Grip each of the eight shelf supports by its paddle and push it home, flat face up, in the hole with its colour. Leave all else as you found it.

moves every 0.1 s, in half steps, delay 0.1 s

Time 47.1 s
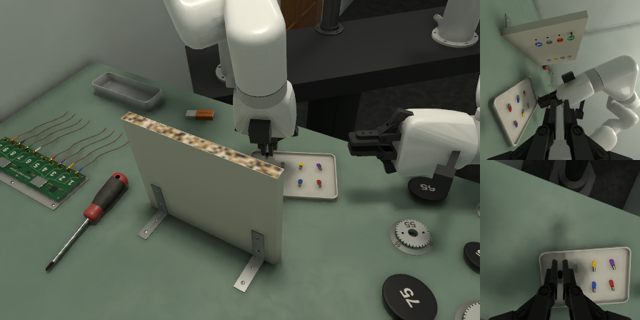C545 R506625385506597525598499481007e467521459 L541607365400500501500402517010e634561455

R576438482504486493500
R579446479506486492500
R583452478504486491500
R579462477504486493500
R570474482503488493500
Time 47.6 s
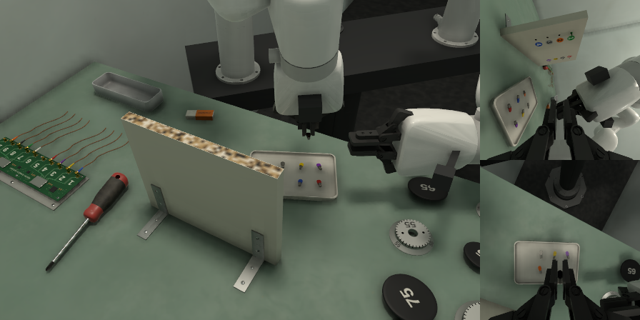C545 R526609380510595530599492494007e469523452 L541607365400500501500402517010e634560455

R556484483503490495500
R537492489
R523496493500498498500
hold
hold
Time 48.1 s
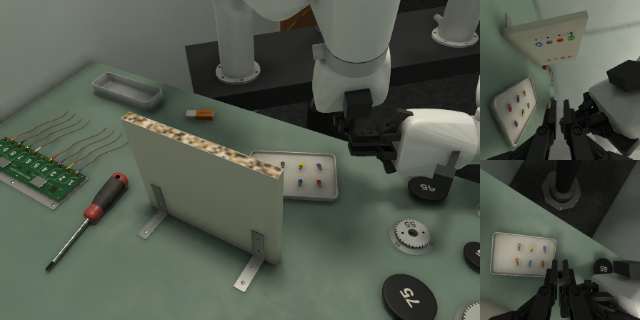C545 R538605377511594532599489501007e473528444 L541607365400500501500402517010e634560455

R500500500
hold
hold
hold
hold
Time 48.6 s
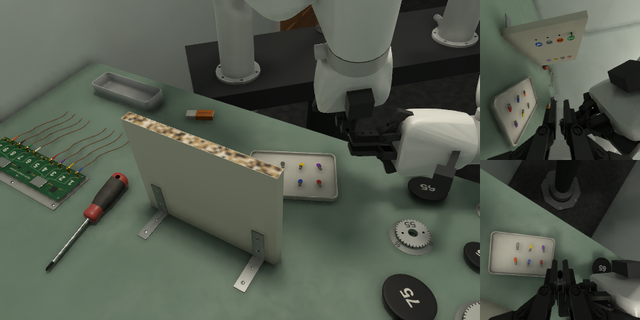C545 R538605376511594532599488501007e473528444 L541607365400500501500402517010e634561455

hold
R503500493
R507500486500502500500
R507500484
R503500485
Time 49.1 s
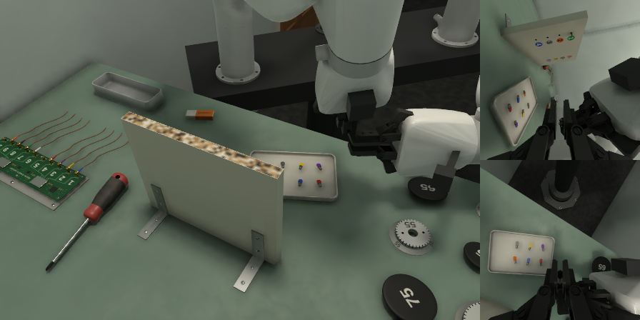C545 R539605376511594532599488501007e474529443 L541607365400500501500402517010e634561455

R500498490
R501498494
hold
hold
L500500500500500500490
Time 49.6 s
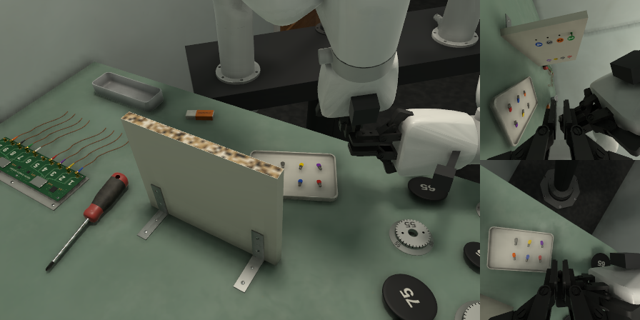C545 R539604373511594532599488500007e474530441 L541607365400500501500402517010e634561455

hold
hold
hold
R500500500500500500510
R500500500492502500506
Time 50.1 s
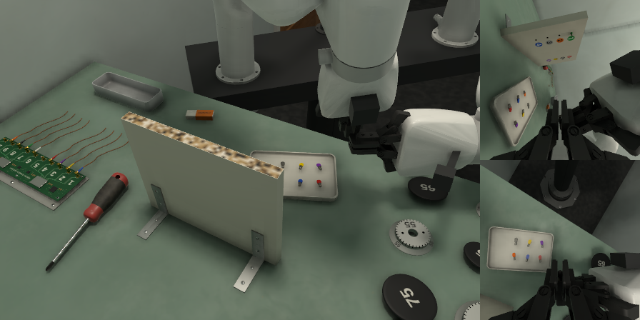C545 R539604373511594532599488500007e474530441 L541607365400500501500402517004e634561455

R500502502480502501500
R501502504469504499500e487456560
R503504505463504498500e493450576
R497504505459504499500e502448586 L500500500
R501504506457504500500
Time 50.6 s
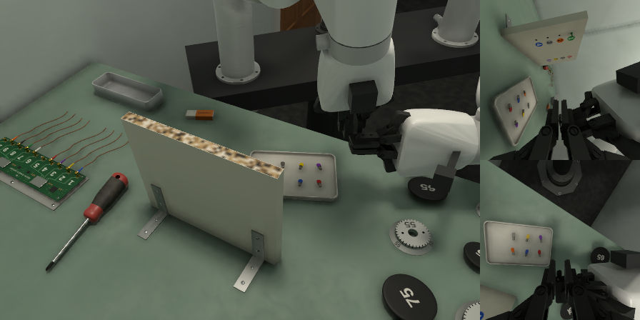C545 R539605373512598514599488500013e473523451 L541607365400500501500401517004e634561455

R501506506457504500500
R499508504458506497500
R499508504459504499500
R499510502459504499500
R500508500459504499500 L500500500
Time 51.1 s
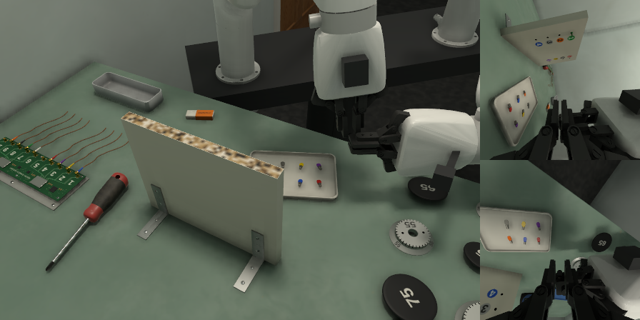C545 R539606374512597478599488501013e479513472 L541607365400500501500402517004e634561455

R500506502458504497500
R504504501461504499500
R500506502465504500500
R502506500475502500500
R500506500484502500500
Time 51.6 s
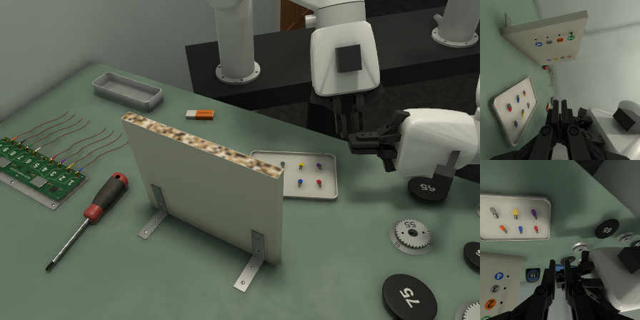C545 R540607375510584446599488501013e481511480 L541607365400500501500401517004e634560455

R500502498
hold
R498498499500500500500
hold
hold
